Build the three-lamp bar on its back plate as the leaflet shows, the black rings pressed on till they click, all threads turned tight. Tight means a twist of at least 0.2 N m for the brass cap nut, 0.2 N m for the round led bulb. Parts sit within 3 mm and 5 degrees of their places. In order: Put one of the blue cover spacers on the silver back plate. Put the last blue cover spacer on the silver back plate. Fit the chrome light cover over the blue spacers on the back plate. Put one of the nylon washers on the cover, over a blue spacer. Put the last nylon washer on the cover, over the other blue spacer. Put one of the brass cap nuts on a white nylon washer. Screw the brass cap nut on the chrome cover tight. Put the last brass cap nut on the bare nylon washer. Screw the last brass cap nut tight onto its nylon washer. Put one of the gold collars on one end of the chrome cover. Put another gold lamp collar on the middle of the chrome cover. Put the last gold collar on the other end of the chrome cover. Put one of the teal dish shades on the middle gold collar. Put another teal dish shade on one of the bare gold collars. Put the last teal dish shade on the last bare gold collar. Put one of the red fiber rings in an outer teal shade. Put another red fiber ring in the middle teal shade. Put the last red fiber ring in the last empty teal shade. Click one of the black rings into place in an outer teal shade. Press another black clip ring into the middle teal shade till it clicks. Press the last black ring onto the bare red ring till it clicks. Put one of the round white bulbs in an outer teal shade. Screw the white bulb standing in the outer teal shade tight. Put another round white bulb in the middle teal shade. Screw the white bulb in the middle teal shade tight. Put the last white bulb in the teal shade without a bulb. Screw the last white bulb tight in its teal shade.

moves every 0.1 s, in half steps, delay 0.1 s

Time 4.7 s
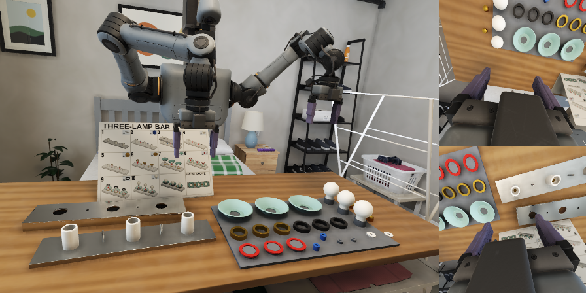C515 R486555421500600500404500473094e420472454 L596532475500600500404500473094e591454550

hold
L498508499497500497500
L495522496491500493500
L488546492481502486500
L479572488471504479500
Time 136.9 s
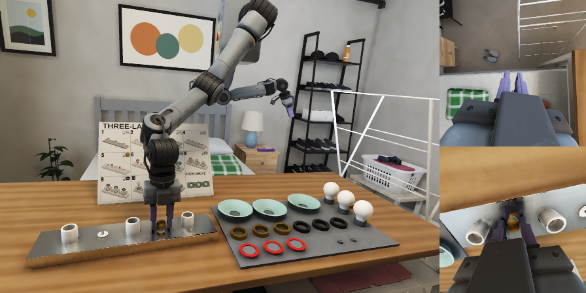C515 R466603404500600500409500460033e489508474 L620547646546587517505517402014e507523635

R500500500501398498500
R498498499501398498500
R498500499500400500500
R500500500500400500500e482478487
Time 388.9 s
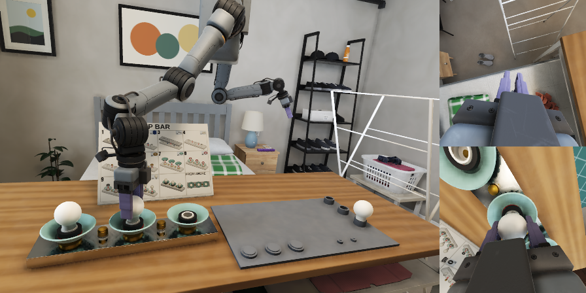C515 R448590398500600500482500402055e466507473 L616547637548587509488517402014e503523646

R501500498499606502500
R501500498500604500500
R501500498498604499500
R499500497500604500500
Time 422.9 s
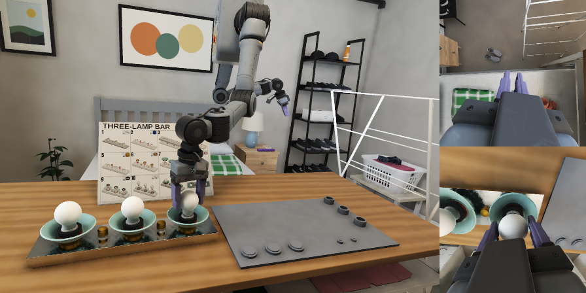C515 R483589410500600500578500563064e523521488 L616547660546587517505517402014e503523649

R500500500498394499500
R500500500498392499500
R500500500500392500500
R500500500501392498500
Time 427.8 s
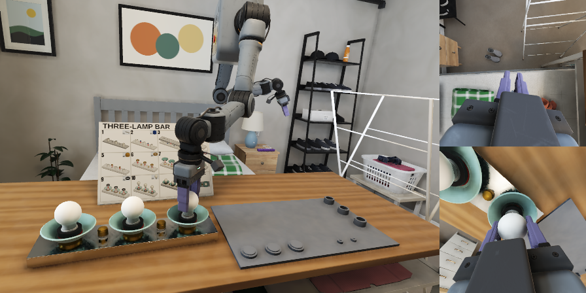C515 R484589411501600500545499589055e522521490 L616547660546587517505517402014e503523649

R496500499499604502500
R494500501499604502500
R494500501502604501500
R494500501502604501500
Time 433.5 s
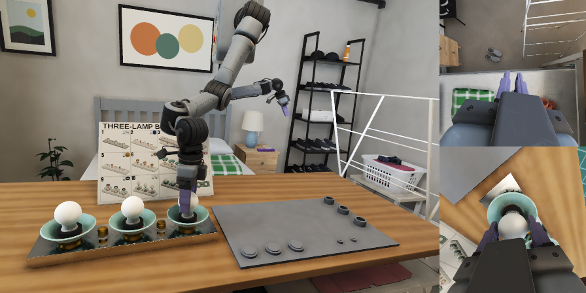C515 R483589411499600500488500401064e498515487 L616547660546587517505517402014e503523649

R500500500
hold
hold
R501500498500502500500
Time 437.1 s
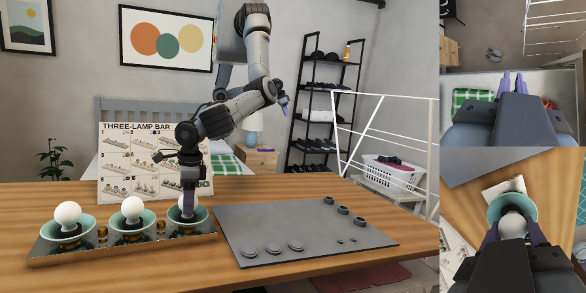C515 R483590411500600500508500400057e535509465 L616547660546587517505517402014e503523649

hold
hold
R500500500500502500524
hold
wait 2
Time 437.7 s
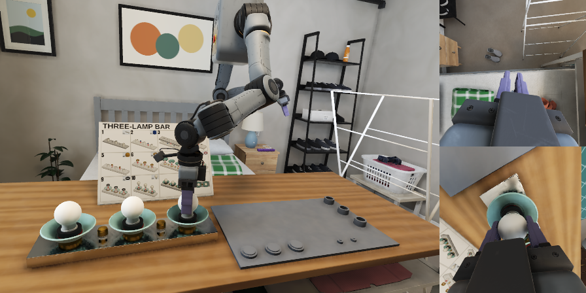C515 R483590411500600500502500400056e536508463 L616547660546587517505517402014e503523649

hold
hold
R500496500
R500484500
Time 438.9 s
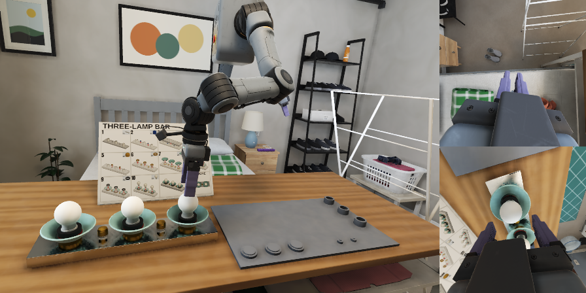C515 R483576410491600496523498403080e546502457 L616548660546587517505517402014e503523649

R497460490485434524500
R497464490482434522500e525542575
R497468493480438518500e514542576
R501474496481446513500e515530562
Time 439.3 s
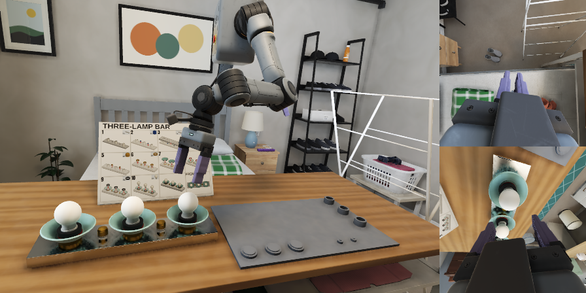C515 R482567409480596478567497426080e554509470 L616547660546587517505517402014e503523649

R502480494484462508500e515516540
R501488496489476505500e511506523
R500494497496488502500e506500509
hold
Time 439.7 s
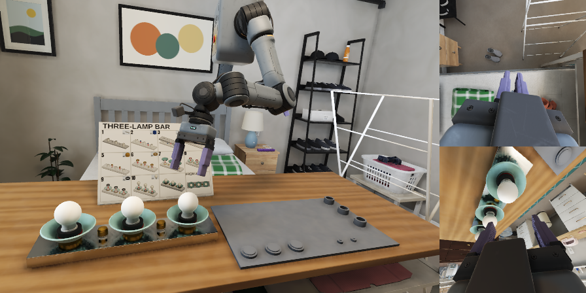C515 R482563408483591462587496451080e556513480 L616547660546587517505517402014e503523649

hold
R500500500
hold
hold
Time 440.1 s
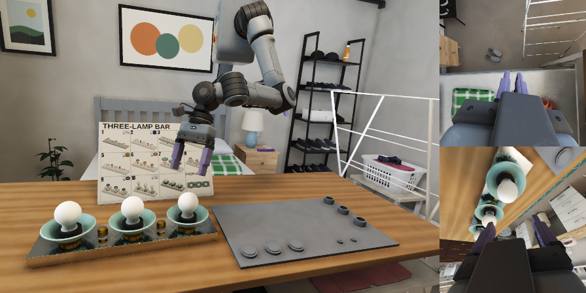C515 R482562408483591462587496452080e556513480 L616547660546587517505517402014e503523649

hold
hold
hold
hold
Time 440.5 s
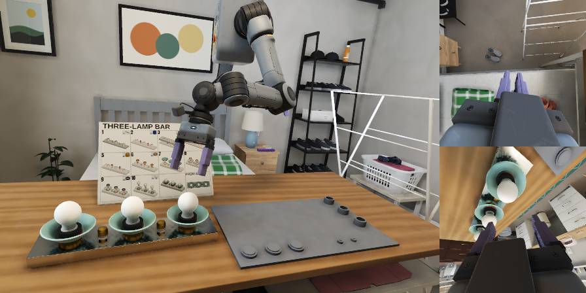C515 R482562408483591462587496451080e556513480 L616547660546587517505517402014e503523649

done
